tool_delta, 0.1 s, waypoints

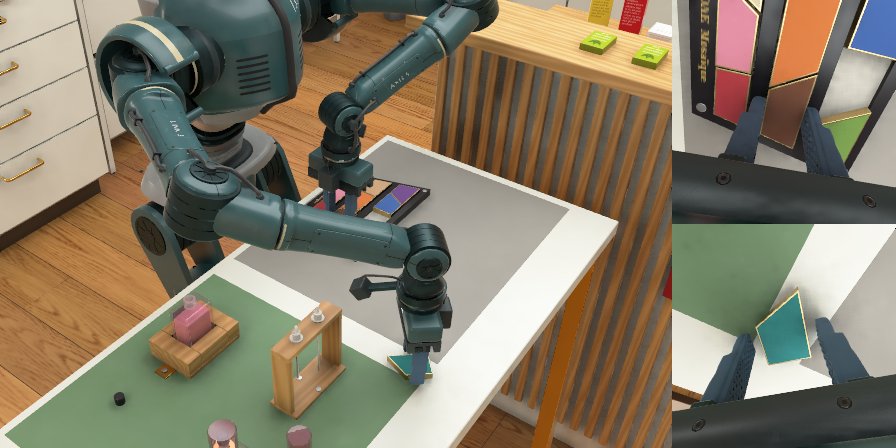R 118 891 819, -1 100 -1, -8 0 100, 55. L 9 883 1171, 0 100 1, 80 1 -60, 33. Base. Camera 911, 0 61 79, 100 0 0

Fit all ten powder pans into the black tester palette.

R500500503500500500477 L500500501500500500504 B500500500
